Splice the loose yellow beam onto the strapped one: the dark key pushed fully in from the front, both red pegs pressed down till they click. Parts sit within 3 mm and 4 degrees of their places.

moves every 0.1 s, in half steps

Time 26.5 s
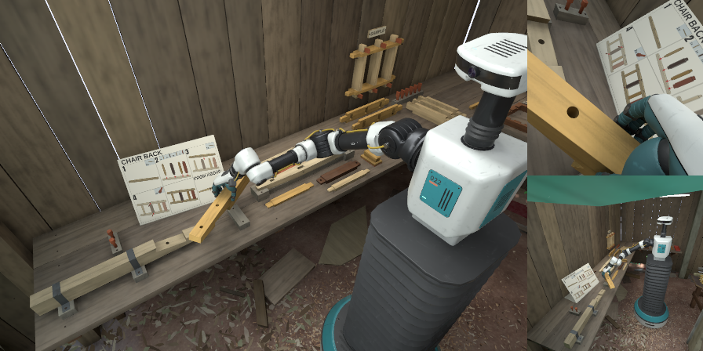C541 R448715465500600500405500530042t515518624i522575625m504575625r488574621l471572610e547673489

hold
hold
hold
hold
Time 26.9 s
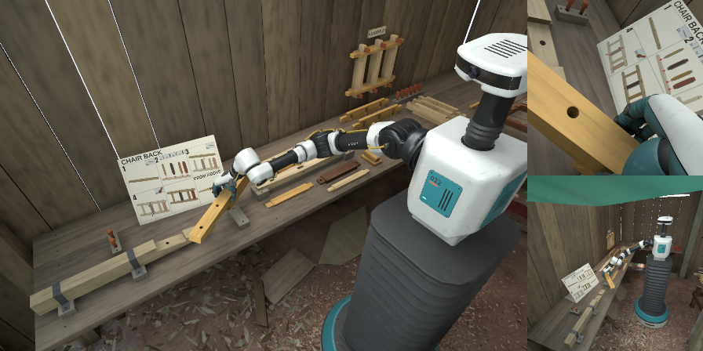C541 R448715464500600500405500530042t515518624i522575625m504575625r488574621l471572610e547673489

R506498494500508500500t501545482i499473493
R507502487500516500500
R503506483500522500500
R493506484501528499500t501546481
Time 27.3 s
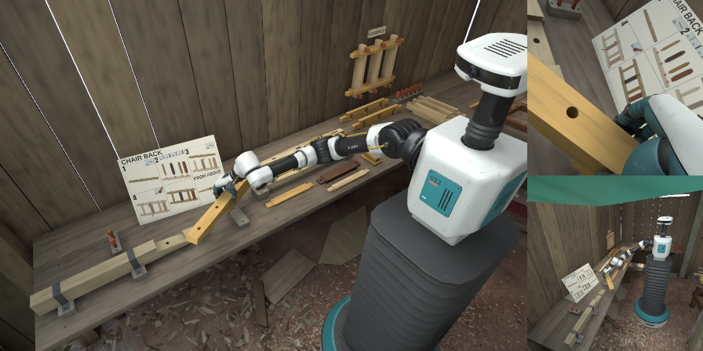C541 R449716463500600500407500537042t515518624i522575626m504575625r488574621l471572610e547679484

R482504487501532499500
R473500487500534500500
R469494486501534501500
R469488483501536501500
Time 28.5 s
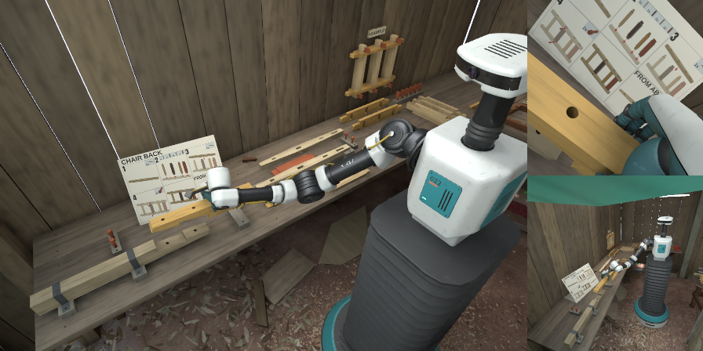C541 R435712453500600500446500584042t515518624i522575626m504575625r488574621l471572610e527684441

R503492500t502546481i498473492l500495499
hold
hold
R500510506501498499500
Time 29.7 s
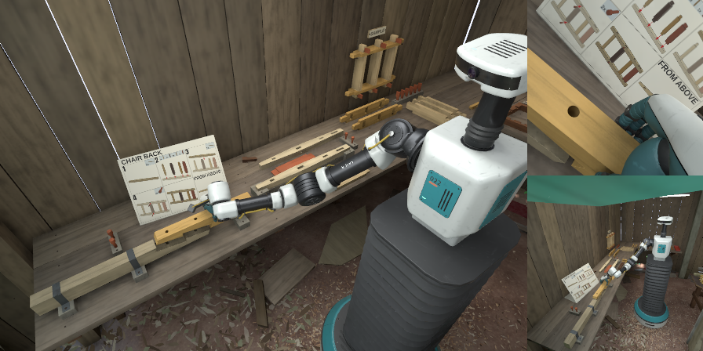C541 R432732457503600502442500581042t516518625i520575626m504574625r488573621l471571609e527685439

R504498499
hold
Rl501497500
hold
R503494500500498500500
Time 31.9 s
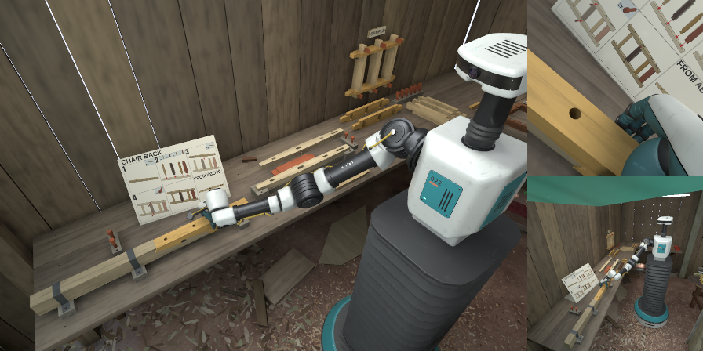C541 R429738455502600501439500579052t515513625i519580626m504580625r488579622l470577610e524682434

Rt500490500i501509500m500508500r500509500l502511500
Rt500497500i501502500
R506486500t500502500l501502499
R506470500
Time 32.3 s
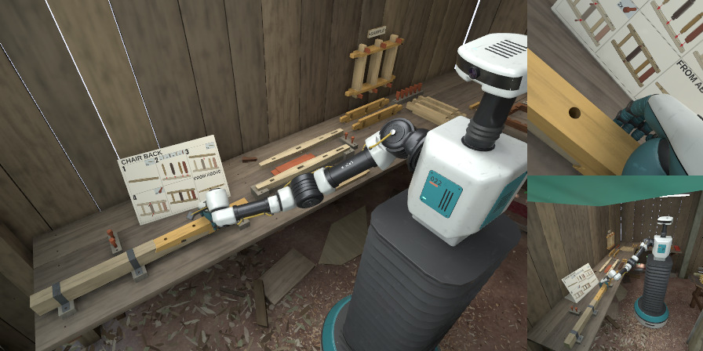C541 R429738455502600501439501579070t515504624i520589626m504588625r488587622l472588609e525682435

R503456500t500502500
R503446500
R507434501
R516420504499500501500
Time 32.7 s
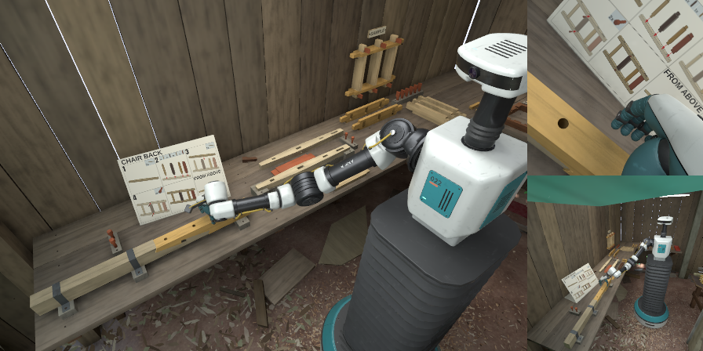C541 R429728455502600501439500579067t515506624i521588626m504588625r488587622l473586610e525682437

R531432514496502507500
R554464526490502513500
R569492536489504517500
R566506541486502520500
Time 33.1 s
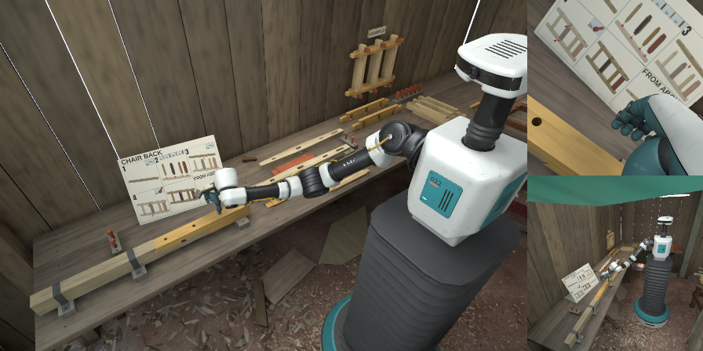C541 R438720459494600496440500580067t515506624i521588626m504588625r488587622l473586610e535689454

R552512541486502520500
R537510534486502517500
R524506524490502513500
R513502513493500507500
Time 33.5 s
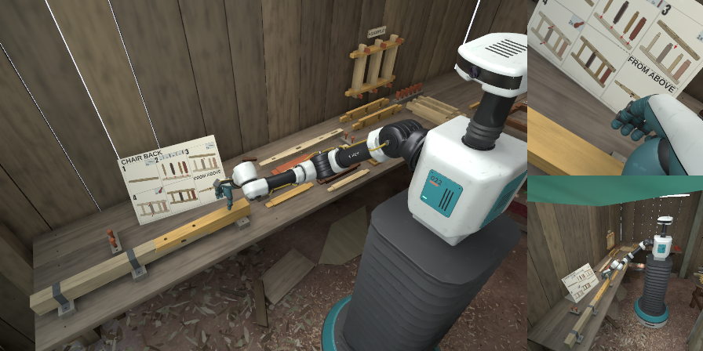C541 R445722466482598488441500581067t515506624i521588626m504588625r488587622l473586610e547687475

hold
R501498499500500500500
hold
hold
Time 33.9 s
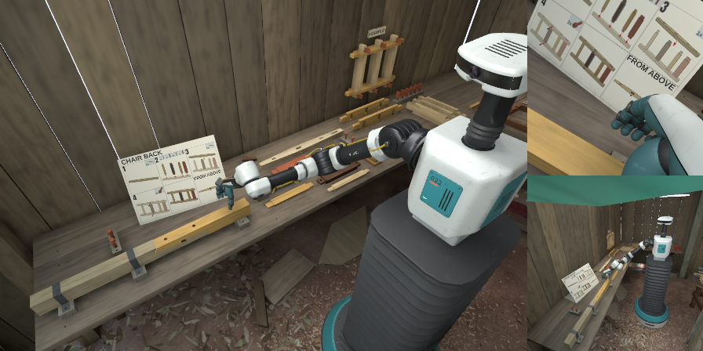C541 R446722467480597486441500581067t515506624i521588626m504588625r488587622l473586610e548686477

hold
Rt500496500i501505500m501502500r500495499l500502499
R501496499t500490500i502511500m501508500r500477492l502487501
Rt500484499i502513499m502514500r502456470l505461489
Rt500485499i502513499m502516500r502460453l506454464
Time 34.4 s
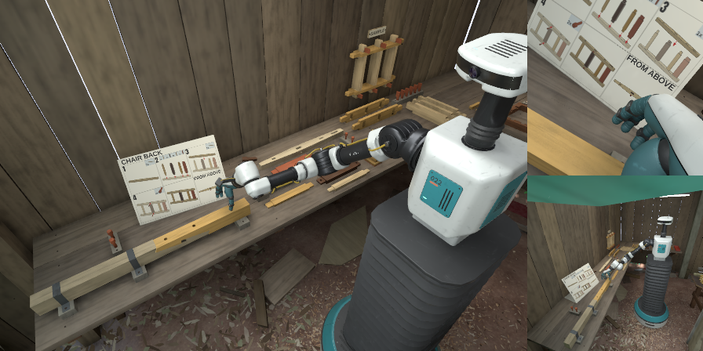C541 R446722467481597486441500581085t515497624i522598626m505595626r487563612l475569612e547686477

Rr502477455l503469449
Ri501505499r501495473l500493461
Rl500502482
Rl500501496
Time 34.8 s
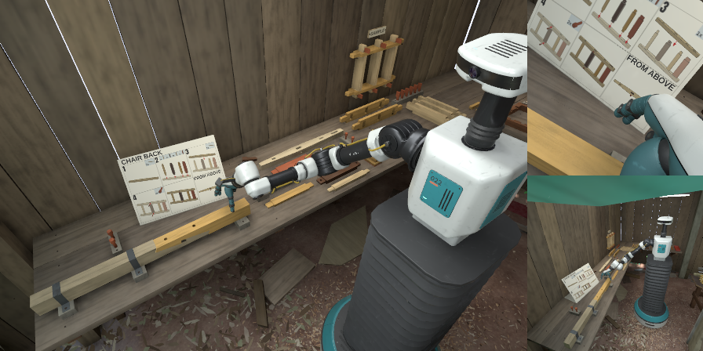C541 R446722467481597486441500581096t515488623i524606624m506606626r490540568l478538563e547686477

Rr500500499l501500498
hold
B502497493
B506492481
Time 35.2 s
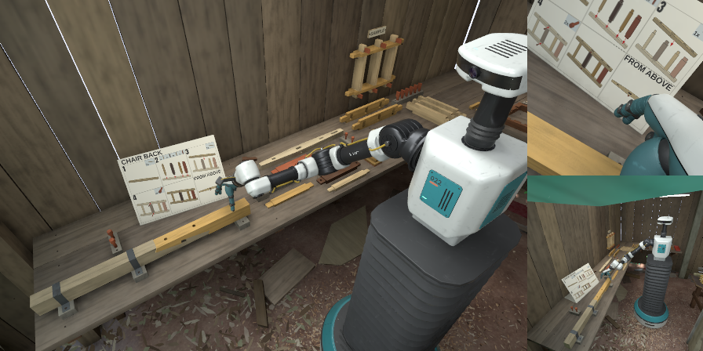C541 R446722469480597486442500582096t515488623i524606624m506606625r490540566l479539560e548686478

B510486466
B514480454
B517475443
B519472435
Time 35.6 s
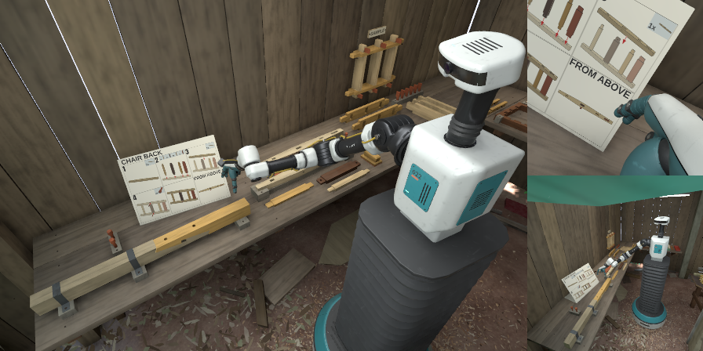C541 R448722494479597489453500588096t515488623i524606624m506606625r490540566l479539560e550686491

B520470430
B520469428
B519470429
B518472434
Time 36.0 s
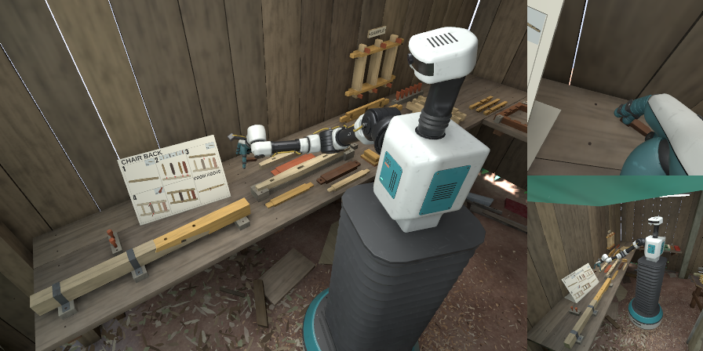C541 R461723541477597494475500597096t515488623i524606624m506606625r490540566l479539560e558686510

B517475442
B514479452
B510485465
B506491479
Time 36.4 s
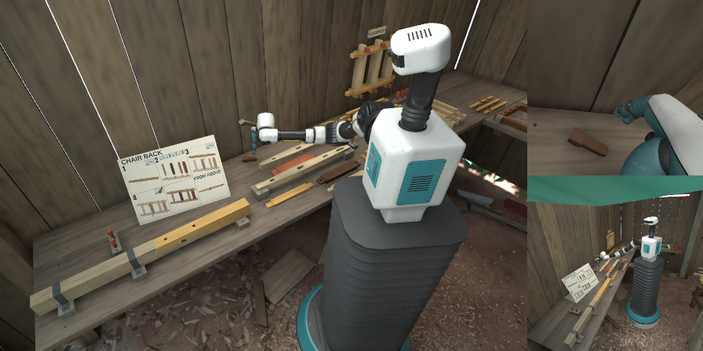C541 R472723563476597497488500599096t515488623i524606624m506606625r490540566l479539560e566686523

hold
hold
hold
hold
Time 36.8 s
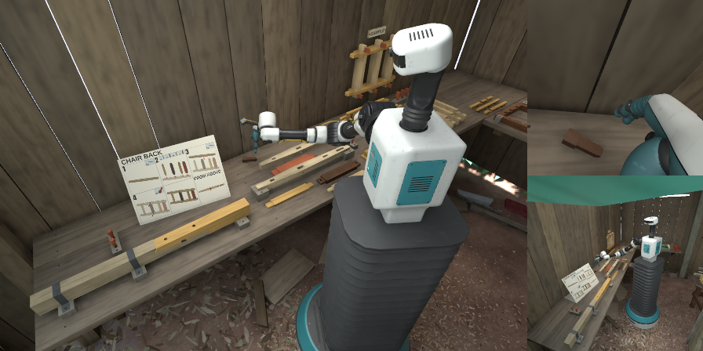C541 R474722564476597498489500599096t515488623i524606624m506606625r490540566l479539560e567686523

hold
hold
hold
hold
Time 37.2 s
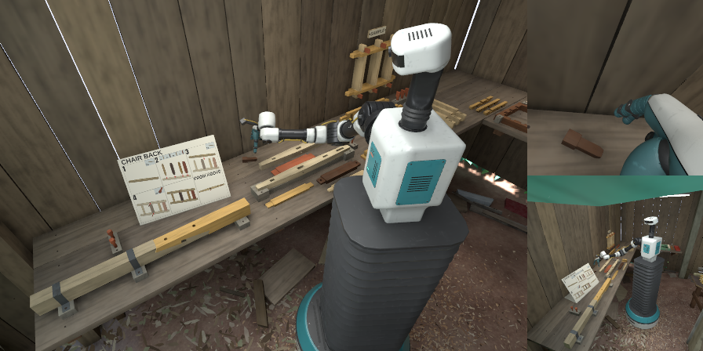C541 R473723565476597497489500599096t515488623i524606624m506606625r490540566l479539560e567686523

hold
hold
hold
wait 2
R507500510500500506500t500508502i500494502m500496500
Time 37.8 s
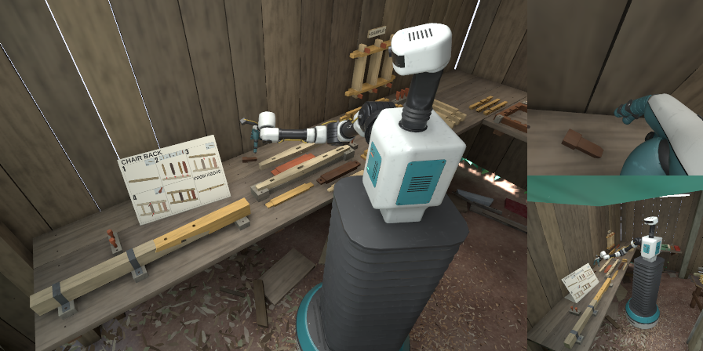C541 R473722565476597497489500599096t515488623i524606624m506606625r490540566l479539560e567686523

R511506520499500513500t500517502i500485502m500488500
R514510531497500520500t500516501i500486501
R511512537499500524500t500511500i500490500m500488500
R504514538499500524500t500509499i500492499m500488500
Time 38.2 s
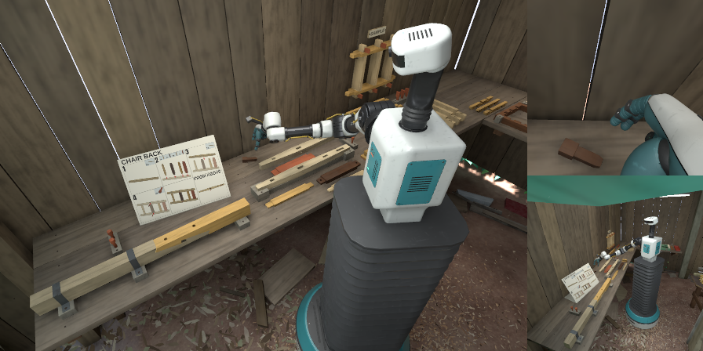C541 R475725571465593496489500599073t515504625i524591626m506594625r490540566l479539560e575680529

R497516534497500523500t500512500i500490500m500488500
R493512527499500518500t500514500i500490500m500488500
R494508520500498514500i500489500m500488500
Rt500503499i500498499m500497499
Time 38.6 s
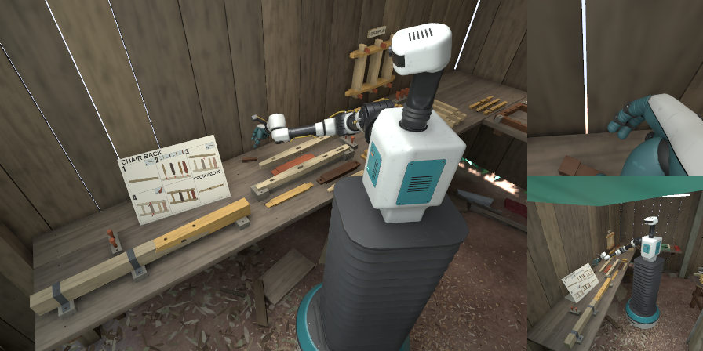C541 R473727577453588494488500599049t515516625i524581626m506581626r490540566l479539560e577679531

R500498503t501518496i499490498m500491497r500500498l500501498
Rt500502499i500497499m500497499r500500499l500500499
Rt501517496i499489499m500489498r500500498l500501498
Rt499492502i501501501m500501502r500500501l500500501
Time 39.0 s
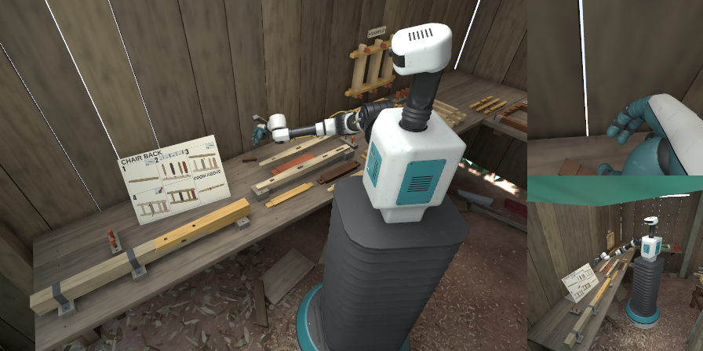C541 R473728578452587494488500599030t516527623i523572624m506571624r490540565l479539559e577679531

hold
Ri501504501
R499498496
R497498497
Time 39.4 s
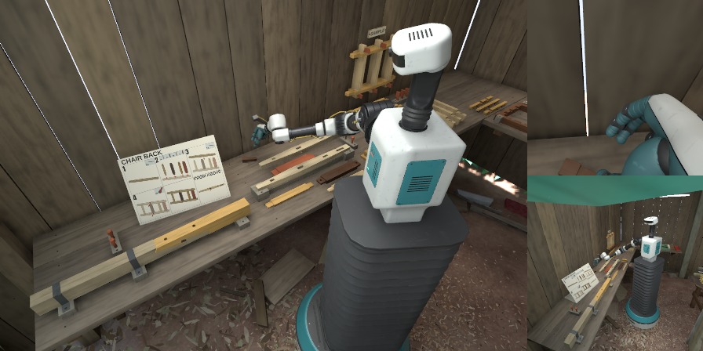C541 R473728578452587494488500599038t515521624i524573625m506573625r490540566l478539560e577679530

hold
hold
hold
R489512494
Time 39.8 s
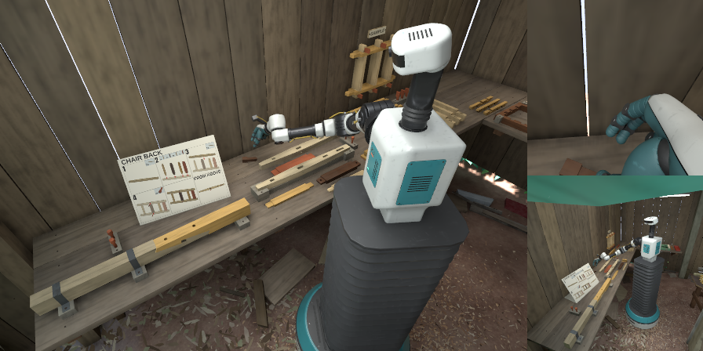C541 R473728578452587494488500599038t515520624i524573625m506573625r490540566l478539560e577679530

R475528491
R462540487
R456542487
R455546486500500500500
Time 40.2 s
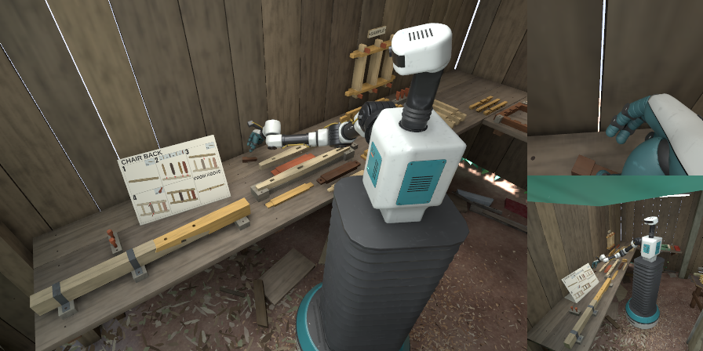C541 R466736576452587494488500599039t515520624i524573625m506573625r490540566l478539560e567689521

R458546486
R466550486
R476552490
R487546493
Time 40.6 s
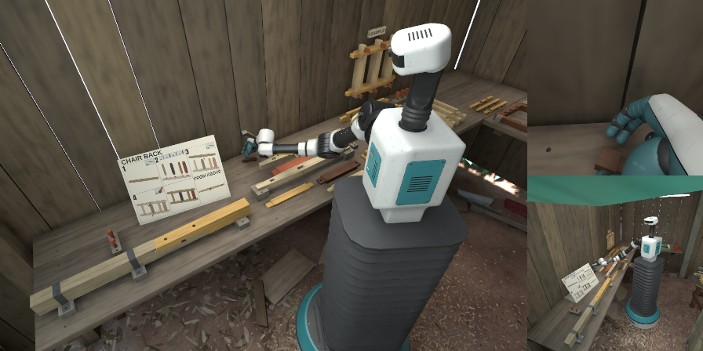C541 R459745574452588494487500599039t515520624i524573625m506573625r490540566l478539560e554693511

R496534496
R501518496
hold
hold
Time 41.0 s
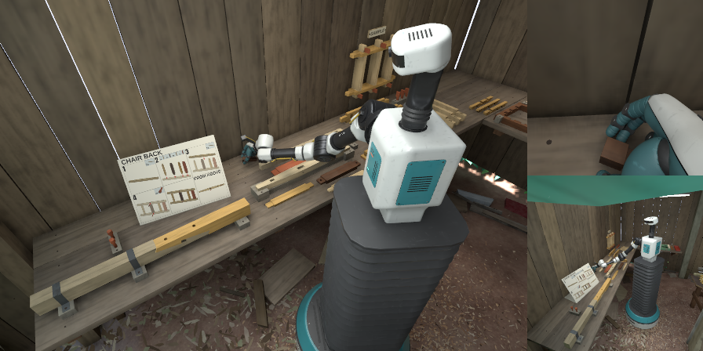C541 R458752573452587494488500599039t515520624i524573625m506573625r490540566l478539560e551694508

hold
R504500501500498500500
R506500503
R506500503
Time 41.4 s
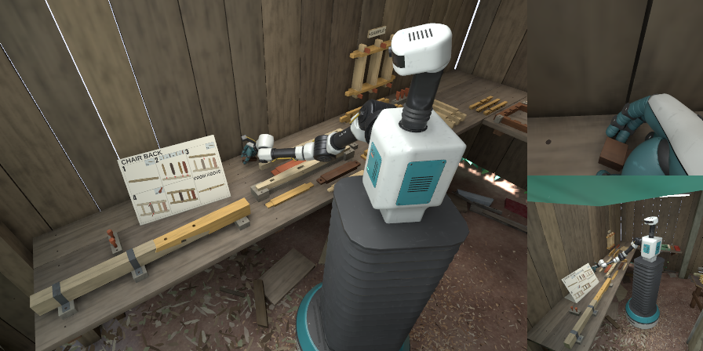C541 R458752574452587494486500599038t515520624i524573625m507572625r490540566l478539560e551694509

hold
hold
Rt500507500i500494500m499495501
Rt500513500i500488500m500489501
Rt500513500i500488500m500488500
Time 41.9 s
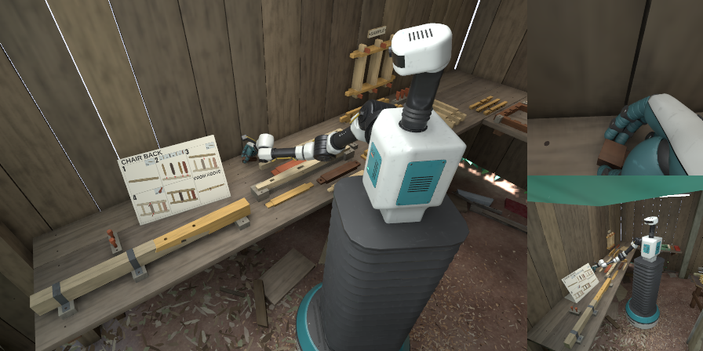C541 R458752574451587494486499599024t514528625i524566626m507567626r490540566l478539560e551693509

Rt501505499i499498499m500497499
Rt502514496i499494498m499495497r500500498l501500498
Rt503527489i498489495m499489494r500500497
R503496497t504532486i498484494m499485493l501500497
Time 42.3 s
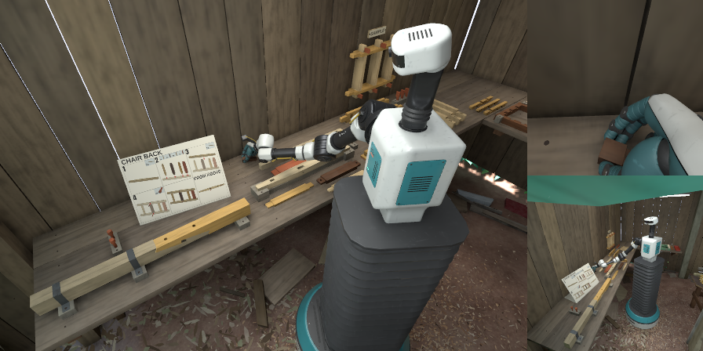C541 R458752574452587494486499599021t515530624i524566625m507566625r490540564l479539558e551693509

R504478499t503530487r500500497l501500497
R503456500t504530487i497482494m498484493r500500497
R501428501t503523491i498486496m498487495l501500498
R503412497t503521493i498487497m499488496r500500497l500500498
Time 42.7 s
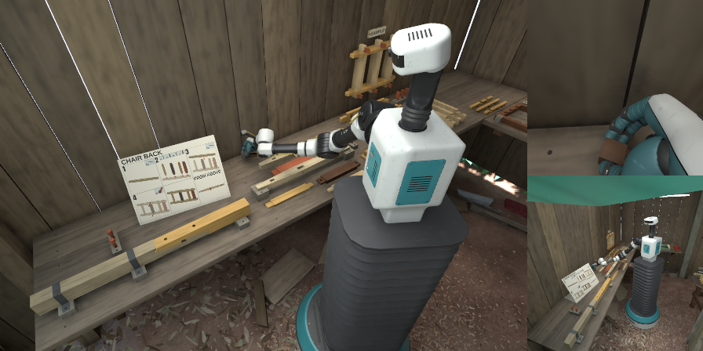C541 R458745574452587494487500599020t515531624i523566625m506566625r490540561l479539555e555693512

R501394496l500500498
R500386492499496499500t502523492i498487496r500501497l500500498
R497382483499490499500t503527490i498485495m499487495l500501498
R496386470500484500500t503530487i498484494m499486494r500501498
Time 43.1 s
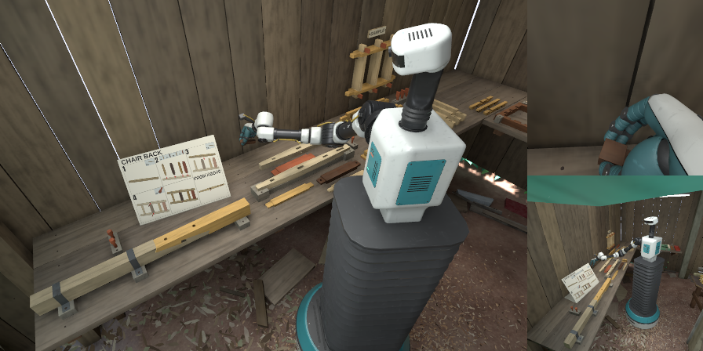C541 R458723573452587492484500599020t514530624i523565625m507565625r490540558l479540553e561686521

R492392455500478500500t504532486m499485493r500501498
R487398442500472500500i498484494l500501499
R483404429500468500500t504531487r499501499
R482412422499464499500
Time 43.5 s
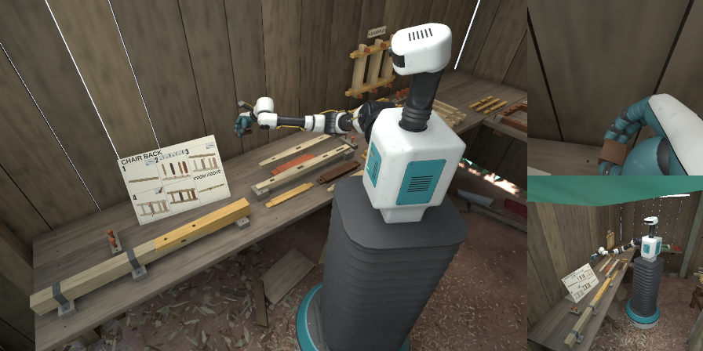C541 R455700559455588483464500593019t514531624i523565625m507565625r490541556l478541551e565677530

R480426418499462499500
R480438415500460500500m499485494r500502499l500501499
R482460419499460501500
R485476428499460501500t504528489i499485495m499486495
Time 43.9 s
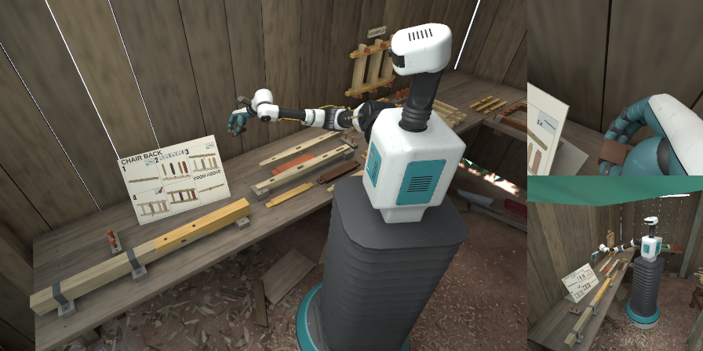C541 R452691544461588472442500582019t514531624i523565625m507565625r490543556l478542551e564673532

R486494441500462500500t504531486i498484494m499485493
R489504455500466500500t503524491i499487496m499488495
R493510467500472500500t503522492i498489496m499489495
R497510480500480500500m499489496
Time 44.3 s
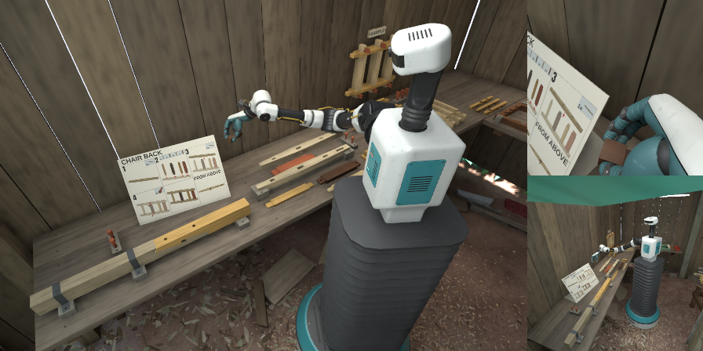C541 R450692534470588463423500564020t514530624i524565625m507565625r490543555l478542551e562675531

R500506489
hold
R501496496499500501500
hold
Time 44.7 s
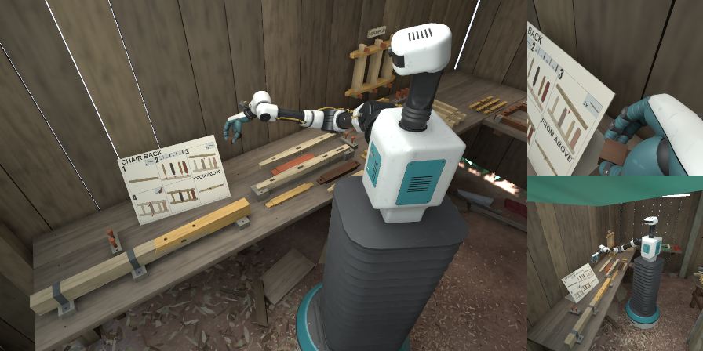C541 R450692533470587461421501562020t514530624i523565625m506565625r490543555l478542551e562675531

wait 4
R501498499
hold
hold
hold
B501503503
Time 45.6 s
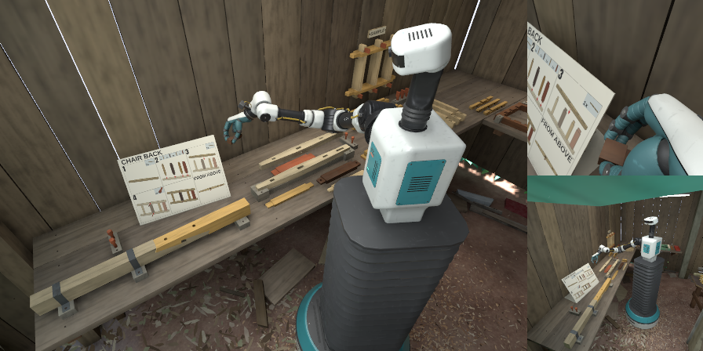C541 R450693533470587461421501562020t514530624i523565625m506565625r490543555l478542551e562675531

B506512513
R500496494501500499500 B512524526
B517536538
B521546547
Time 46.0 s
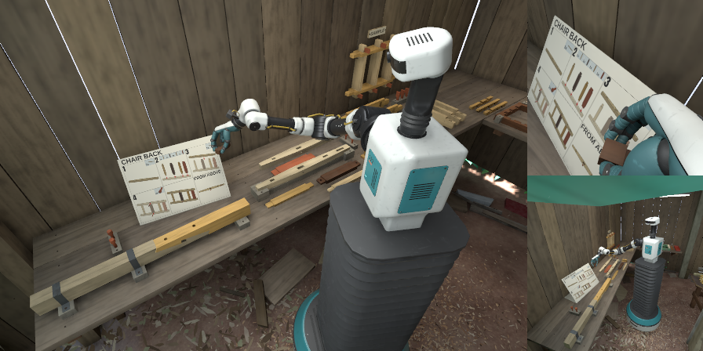C541 R436693509474587459416501555020t514530624i523565625m506565625r490543555l478542551e549675518

B523553554
B524555557
B523554556
B522550552
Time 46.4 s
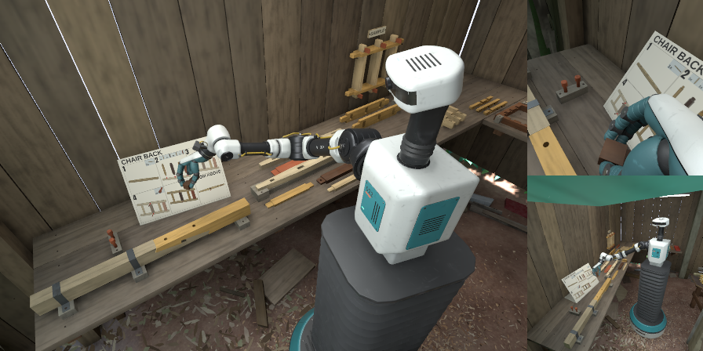C541 R413693455482588456408501539020t514530624i523565625m506565625r490543555l478542551e524675487

B518541544
B514531534
B509520521
hold
